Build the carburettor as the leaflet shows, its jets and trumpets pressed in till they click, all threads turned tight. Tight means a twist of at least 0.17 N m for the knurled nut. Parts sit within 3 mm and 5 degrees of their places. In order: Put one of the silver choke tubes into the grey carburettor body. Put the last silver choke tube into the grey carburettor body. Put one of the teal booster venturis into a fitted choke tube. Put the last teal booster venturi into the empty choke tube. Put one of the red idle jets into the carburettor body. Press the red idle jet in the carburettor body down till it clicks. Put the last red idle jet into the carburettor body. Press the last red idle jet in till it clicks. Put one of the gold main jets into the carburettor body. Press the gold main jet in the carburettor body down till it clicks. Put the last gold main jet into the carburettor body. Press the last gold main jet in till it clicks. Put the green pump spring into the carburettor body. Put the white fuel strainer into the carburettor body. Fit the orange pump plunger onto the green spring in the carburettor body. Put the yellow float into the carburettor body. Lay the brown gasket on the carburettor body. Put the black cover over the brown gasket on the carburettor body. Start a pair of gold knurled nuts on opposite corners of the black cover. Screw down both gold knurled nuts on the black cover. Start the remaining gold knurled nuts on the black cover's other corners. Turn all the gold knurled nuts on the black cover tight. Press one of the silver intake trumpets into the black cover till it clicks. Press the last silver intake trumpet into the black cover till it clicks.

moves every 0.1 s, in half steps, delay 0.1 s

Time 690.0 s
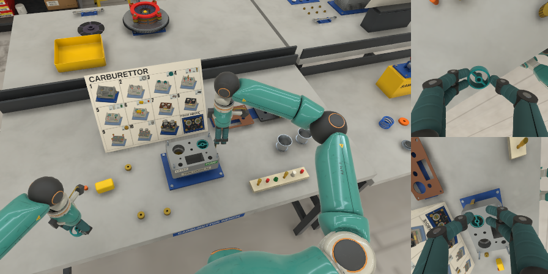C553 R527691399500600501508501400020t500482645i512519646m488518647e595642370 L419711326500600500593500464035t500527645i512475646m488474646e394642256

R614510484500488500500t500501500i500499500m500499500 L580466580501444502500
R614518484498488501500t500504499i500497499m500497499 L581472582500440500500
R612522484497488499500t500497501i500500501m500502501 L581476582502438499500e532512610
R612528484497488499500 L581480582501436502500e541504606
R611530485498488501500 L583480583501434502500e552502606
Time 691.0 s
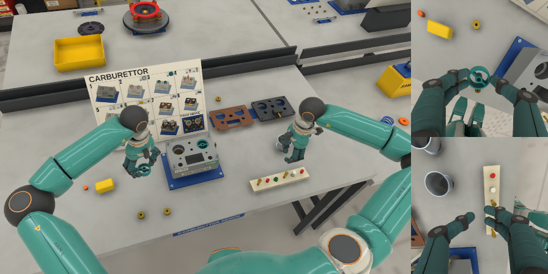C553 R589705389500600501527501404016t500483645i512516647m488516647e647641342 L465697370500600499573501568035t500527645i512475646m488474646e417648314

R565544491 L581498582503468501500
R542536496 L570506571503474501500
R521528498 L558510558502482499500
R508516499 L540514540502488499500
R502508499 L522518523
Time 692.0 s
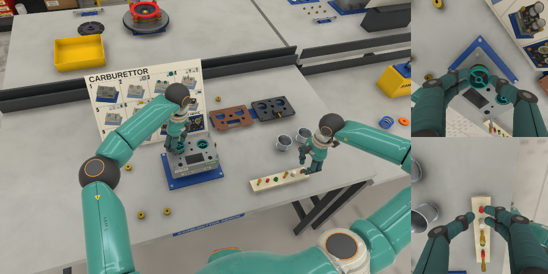C553 R606717386500600500530500405016t500483645i512516647m488516647e653640332 L489700394500600499548501588035t500527645i512475646m488474646e446650333

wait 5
L500504500502500499500
L497506499504500498500
L497506499
L498506501
L500508500
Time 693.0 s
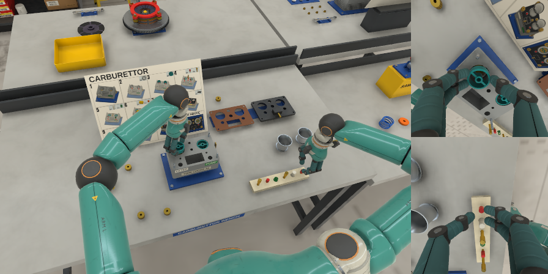C553 R606717386500600500530500405016t500483645i512516647m488516647e653640332 L489700393501600501548499588035t500527645i512475646m488474646e444650332

L502508499
L500508500
L500506500
L500504500
hold
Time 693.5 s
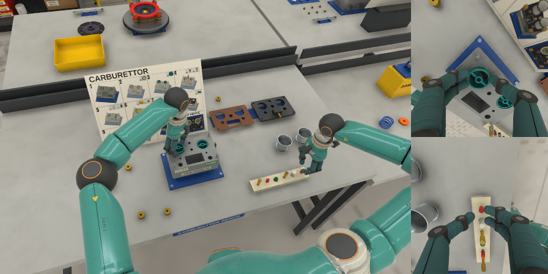C553 R606717386500600500530500405016t500483645i512516647m488516647e653640332 L489703393501600501548499588035t500527645i512475646m488474646e444651332

hold
hold
R500516500500502500500 Lt500494498i500504499m500504499
R500530500t500503500i500496500m500496500 Lt500501500i500501500m500501500
R500530500t500504500i500495500m500495500 Lt500502500i500498500m500498500
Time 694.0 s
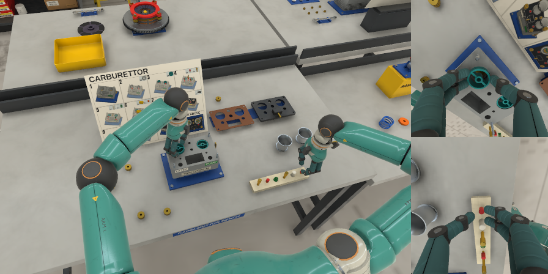C553 R606719386500600500529500404016t500483645i512516647m488516647e653641332 L489703393501600501548499588036t500527645i512475646m488473646e444651332

R500524500t500504500i500495500m500495500 Lt500502500i500497500m500497500
Rt500504500i500495500m500495500 Lt500503500i500496500m500496500
R500504500t500504500i500495500m500495500 Lt500503500i500496500
Rt500504500i500494500m500495500
Rt500499500i500497500m500497500 Li500498500
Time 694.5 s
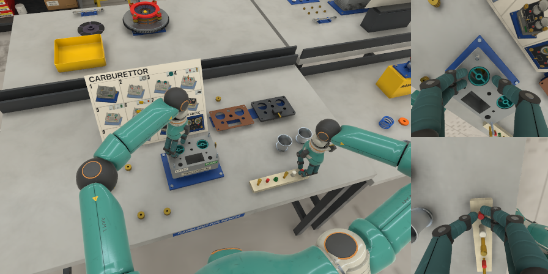C553 R606723386500600500529500404003t500489645i512509647m488509647e653642333 L489703393501600501548499588044t500531645i512470647m488470646e444651332

Rt500503499i500498499m500497499 Lt500501500
Rt500504498i500498498m500497498 Li500499500
R500496500t500506498i500497498m500496498 L500496500t500496500i500504500m500504500
R500478500 L492472497t500488500i500512500m500512500
R496454502 L477446492t500488500i500512500
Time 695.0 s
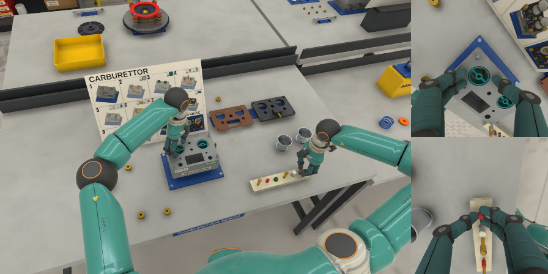C553 R606722386500600500529500404001t500490645i512507646m488508647e653642333 L489702393501600500548499588042t500530646i512471647m488471646e444651332

R478436500t500503499i500497499 L442446480t500498500i500502500m500501500
R453428502499502498500m500497499 L409462468t500495499i500504499m500504499
R424434505499504498500 L389482461t500499500i500501500m500501500
R405444506497506499500e457502559 L384496459497502499500t500495499i500504499m500504499
R395456508497508499500 L384506459t500496499i500503499
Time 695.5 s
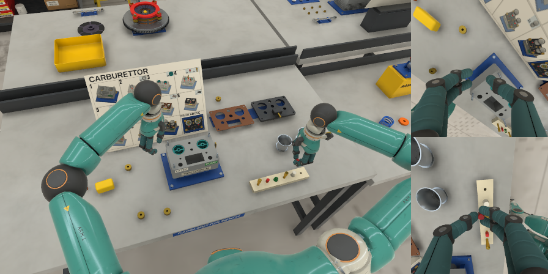C553 R593705387500600500527500404001t500490645i512507646m488508647e650641337 L467691386501600501548499588024t500520645i512480646m488480646e430646324

R391462508498508501500 L385512461498502501500t500499500i500500501m500499500
R390470506498510501500 L386520460t500498500i500502500m500502500
R388474507497510499500 L388526459500502500500t500501501i500501501m500501501
R386480507497510499500 L389536461500504500500t500499500i500501500m500500501
R386484506498510501500 L392544462t500496499i500503499m500502500
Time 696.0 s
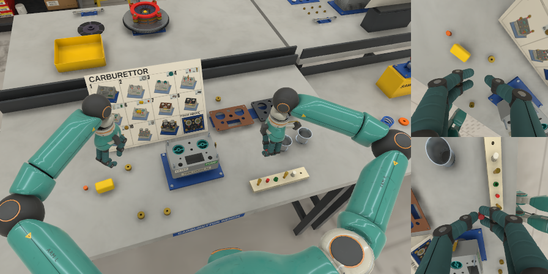C553 R562696389501600497519497402001t500490645i512507646m488508647e631643357 L435697375501600500550499586019t500518645i512482647m488481646e410648307

R386488507500508500500e403494544 L399554464t500501500i500501500m500501500
R386490507500508500500e395494539 L407562467499500503500e471514451
R386494506498506501500 L427570474i500499500e480518467
R388500507498506501500 L449570482i500499500e487522479
R403508507 L474556489
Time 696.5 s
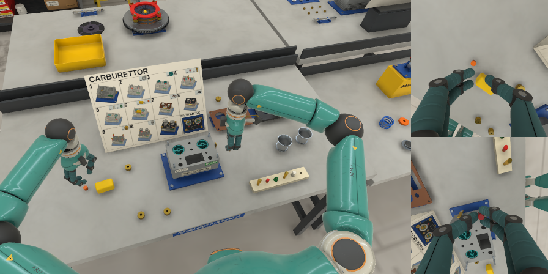C553 R530694392501600495511495401001t500490645i512507646m488508647e602643369 L411714367500600500551500586019t500519645i512483646m488482646e401653293

R420510505500502500500 L490534497
R447518502 L499522498
R470518501501502502500 L500510500
R487512501
hold
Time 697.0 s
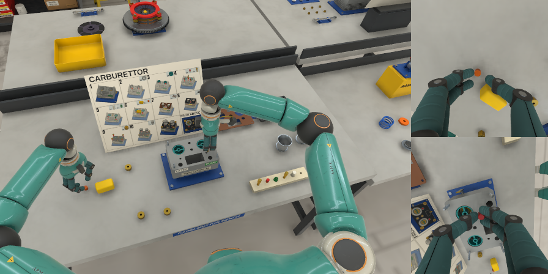C553 R514697393501600495509495401001t500490645i512507646m488508647e583645371 L408721366500600500551500586019t500519645i512483646m488482646e400657292

hold
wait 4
R500502500
R501504497
R501506497
R500504500
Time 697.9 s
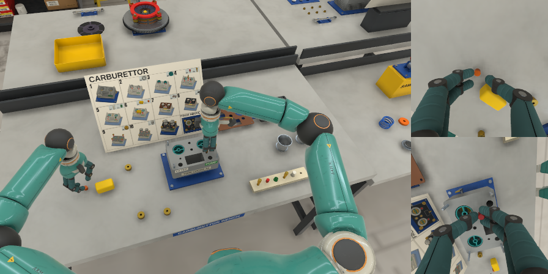C553 R514698393500600495509495400001t500490645i512507646m488508647e584646371 L408721366500600500551500586019t500519645i512483646m488482646e400657292

R500506500
R500508500
R500508500
R500508500
R500510500
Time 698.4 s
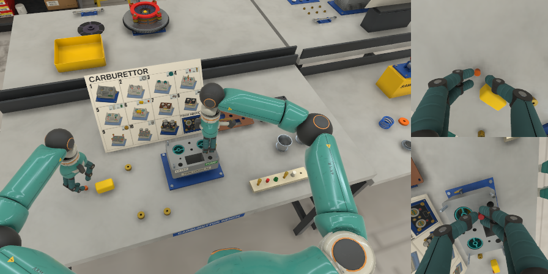C553 R514700393500600495509495400001t500490645i512507646m488508647e584647371 L408721366500600500551500586019t500519645i512483646m488482646e400657292

R500510500
R500498500
hold
hold
hold
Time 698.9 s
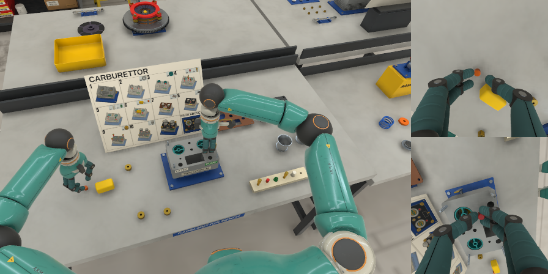C553 R514700393500600495509495400001t500490645i512507646m488508647e584647371 L408721366500600500551500586019t500519645i512483646m488482646e400657292

hold
hold
hold
R500504500502500499500
R499510498
R499512498
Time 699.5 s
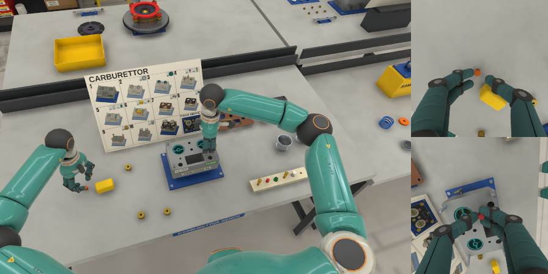C553 R514701393501600496509496400001t500490645i512507646m488508647e584647371 L408721366500600500551500586019t500519645i512483646m488482646e400657292

R500510500
R500510500
R499510498500498500500
hold
hold
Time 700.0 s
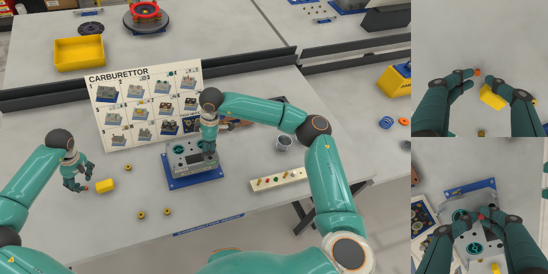C553 R514704393501600496509496401000t500490645i512507646m488508647e584648372 L408721366500600500551500586019t500519645i512483646m488482646e400657292

hold
Rt500502499i500499499m500498499
R500500500t500498500i500503500m500502500
Rt500495500i500507500m500506500
Rt500495500i500508500m500507499
Ri500507501m500506500
Ri500503500m500503500
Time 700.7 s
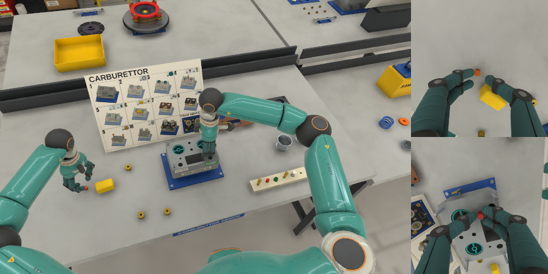C553 R514704393501600496510496401011t500485645i512513646m488513646e584648372 L408721366500600500551500586019t500519645i512483646m488482646e400657292

Ri500501500
hold
R500490500
R500476500
R501470493503500501500
R504474483505500502500
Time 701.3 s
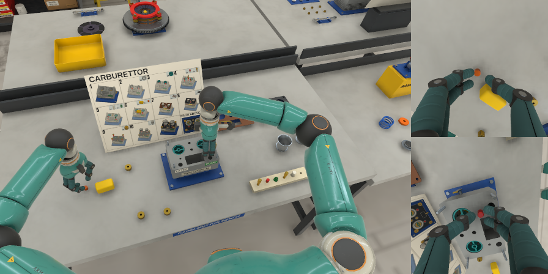C553 R514701393501600496510496401014t500484645i512515646m488515646e584647371 L408721366500600500551500586019t500519645i512483646m488482646e400657292

R504486479
R503500475504500500500
R501512482
R500516494
R500518500
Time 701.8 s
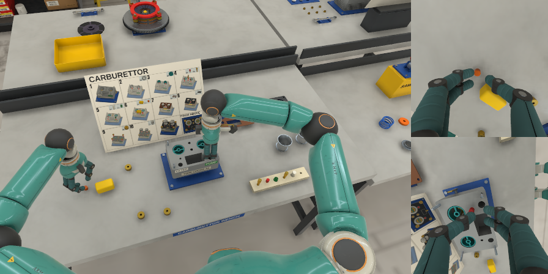C553 R514699387500600500510500400014t500484645i512515646m488515646e587645371 L408721366500600500551500586019t500519645i512483646m488482646e400657292

R500518500
R500518500
R500526500t500498501
R499526498
hold
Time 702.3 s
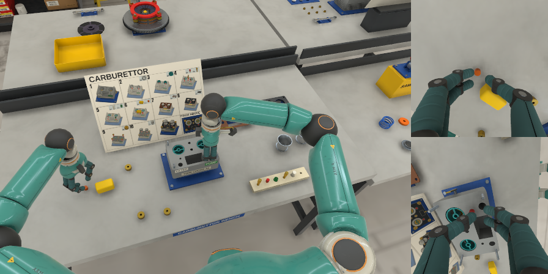C553 R514701388499600501509502400012t500486644i512515646m488515646e587647371 L408721366500600500551500586019t500519645i512483646m488482646e400657292

Rt500496503
R500524496496500500500t500495504
hold
Rt500494504
R501524497
R501514497494498496500t500493504
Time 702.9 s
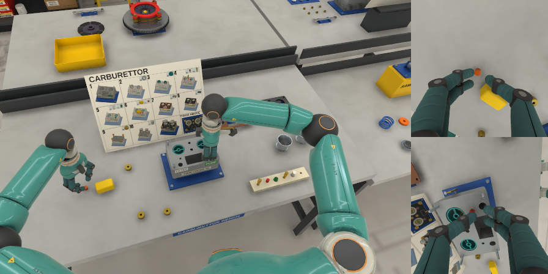C553 R514701388499600502509502400012t500486644i512515646m488515646e587647371 L408721366500600500551500586019t500519645i512483646m488482646e400657292

R501496497491498495500
R509476496492498497500t500493504
R521456498
R553456491498494501500t500502499
R590474483500490500500t500504497
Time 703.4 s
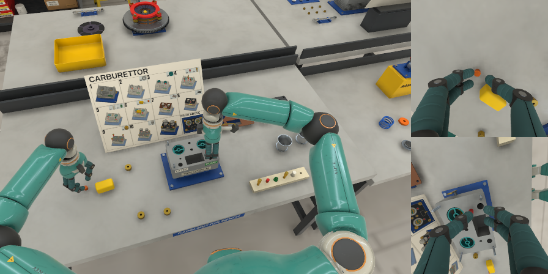C553 R516696387501600498510498401019t500479649i512515646m488515646e588644371 L408721366500600500551500586019t500519645i512483646m488482646e400657292

R610494479500488500500t500504497
R616508478499486498500
R616520478497484499500
R614528477497486499500e607498454
R608542480500488500500
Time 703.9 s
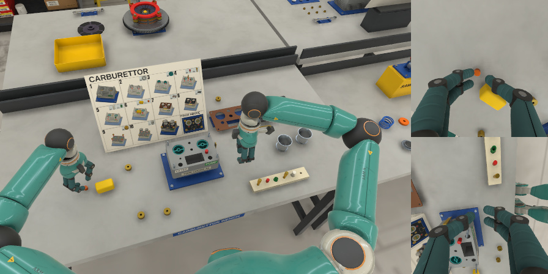C553 R545695381501600498522498403014t500483645i512515646m488515646e617643365 L408721366500600500551500586019t500519645i512483646m488482646e400657292

R600554481500490500500
R580564485
R555568491499498498500
R530558494
R512540497
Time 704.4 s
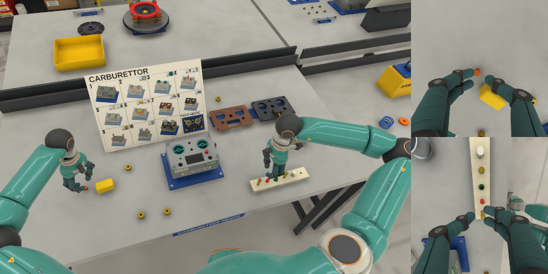C553 R570711376501600498529498404014t500483645i512515646m488515646e639646351 L408721366500600500551500586019t500519645i512483646m488482646e400657292

R504524500500500500500
R502514499
R500506500
hold
hold
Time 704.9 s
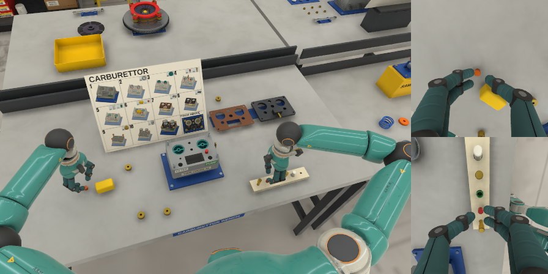C553 R572716375502600498530498404014t500483645i512515646m488515646e640648351 L408721366500600500551500586019t500519645i512483646m488482646e400657292

hold
hold
R498516501501500502500
R496532500502500504500t500504500i500496500m500496500
R497534499502500504500t500505500m500495500
R500524500t500505500i500495500
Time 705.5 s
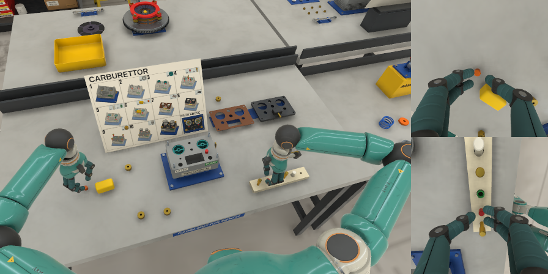C553 R571721376500600499530499404011t500485645i512514646m488514647e640649351 L408721366500600500551500586019t500519645i512483646m488482646e400657292

R500512500t500505500i500495500m500495500
Rt500505500i500495500m500495500
R500502500t500501500i500495500m500495500
Rt500502499i500498499m500498499
Rt500504498i500498498m500498498
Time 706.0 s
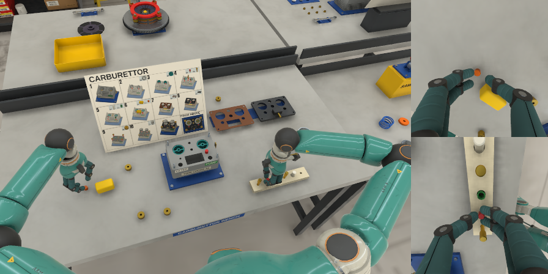C553 R571723376499600500530500404002t500489646i512508647m488508647e640650351 L408721366500600500551500586019t500519645i512483646m488482646e400657292

hold
R500496500t500506498i500496499m500496499
R500476500
R496450500
R476428504500498500500e482470509
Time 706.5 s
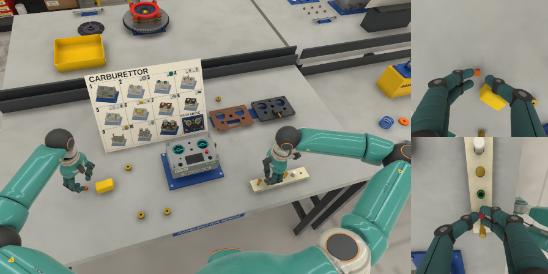C553 R571719376499600500530500404001t500491645i512509647m488509647e640650351 L408721366500600500551500586019t500519645i512483646m488482646e400657292

R451416507499496498500e460476529
R424420509499496498500e433482547
R404432509499494498500
R391434514499490498500
R386450512497490499500
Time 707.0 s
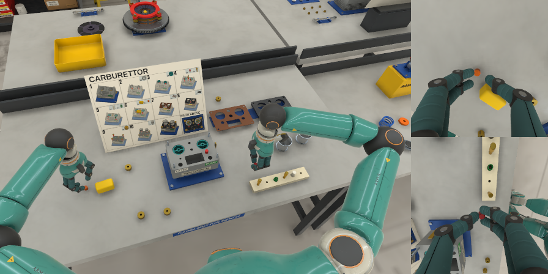C553 R552698378500600499534499406000t500491645i512508647m488509647e627644360 L408721366500600500551500586019t500519645i512483646m488482646e400657292

R384456513497490499500
R382462513499488498500
R378472513499488498500
R378482513498488501500
R376494514498490501500
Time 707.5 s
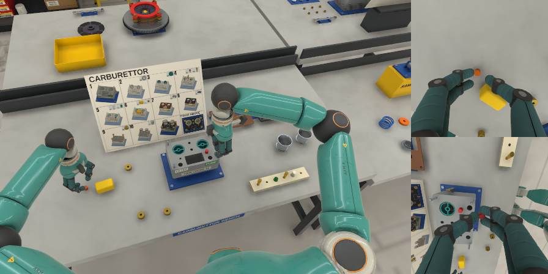C553 R515688383502600496545496411000t500491645i512508647m488509647e586641370 L408721366500600500551500586019t500519645i512483646m488482646e400657292

R381506514500494500500
R399526511500496500500
R421542508501496502500
R455544506
R482536503
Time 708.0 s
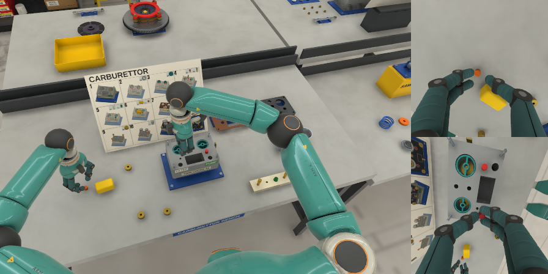C553 R492694385503600496549495413000t500491645i512508647m488509647e562644367 L408721366500600500551500586019t500519645i512483646m488482646e400657292

R496522502
hold
hold
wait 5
R498502501
hold
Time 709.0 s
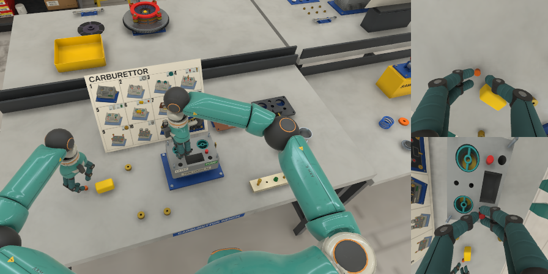C553 R491698386502600496549496413000t500491645i512508647m488509647e560646367 L408721366500600500551500586019t500519645i512483646m488482646e400657292

R498504501
R500504500
R500508500
R500508500
R500510500
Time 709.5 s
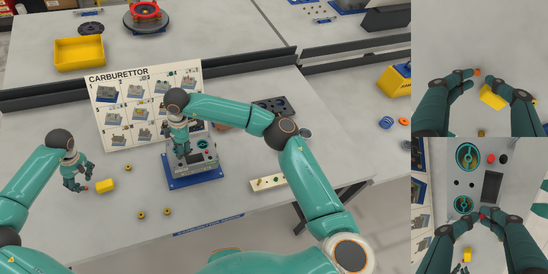C553 R490699386502600496549496413000t500491645i512508647m488509647e560647367 L408721366500600500551500586019t500519645i512483646m488482646e400657292

R500510500
R500510500
R500508500
R500508500
R500510500
